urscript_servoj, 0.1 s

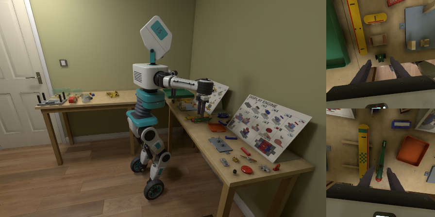R joints 95 78 -102 128 -93 84 -113, 343 -325 78, 0 0 -100, -29 -96 0, 48. L joints 93 49 -100 112 -91 82 -134, 423 206 75, 0 0 -100, -29 -96 0, 70. Torso joints 341. Base. Camera -490 -1144 563, 47 81 -36, 87 -50 2
servoj([1.6571, 1.3553, -1.7725, 2.2256, -1.6279, 1.4669, -1.9739]) # right
rq_move(159) # right
servoj([1.6316, 0.8494, -1.7493, 1.9464, -1.5815, 1.4323, -2.3380]) # left
rq_move(115) # left
set_torso([0.341])
set_base([0.000, 0.000, 0.0000])

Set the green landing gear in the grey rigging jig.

servoj([1.6021, 0.8423, -1.7621, 1.9382, -1.6115, 1.4062, -2.3378]) # left
